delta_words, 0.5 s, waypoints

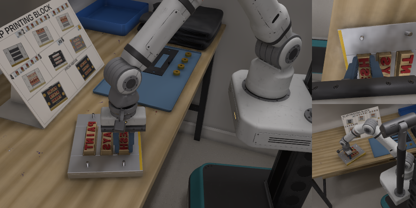R -57 615 642, 0 100 0, -100 0 -8, 25. Camera 655, 3 59 81, 100 -5 0

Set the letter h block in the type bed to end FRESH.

R right 0 tipaway 0 open 10
